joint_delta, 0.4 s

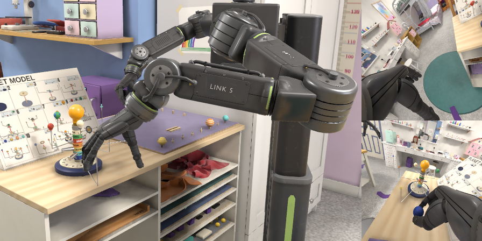R joints 91 69 -114 109 121 -37 -19, 429 -203 168, -34 29 -90, 71 70 -4, 10, tips 13 24 104, 13 55 105, 6 38 52, -9 35 47, -18 35 43. L joints 114 134 -113 134 66 -62 14, 287 470 216, 0 0 -100, -99 -17 0, 81, tips 13 10 103, 18 -89 104, 3 -90 105, -11 -90 102, -24 -88 86. Torso joints 810. Base. Camera 57 1223 525, 13 -95 -27, -99 -14 2

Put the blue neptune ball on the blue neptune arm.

R616371404629174654999490t501514496i502487496m500500500r500500500l500500500 L495497502499501503503500 B500500500
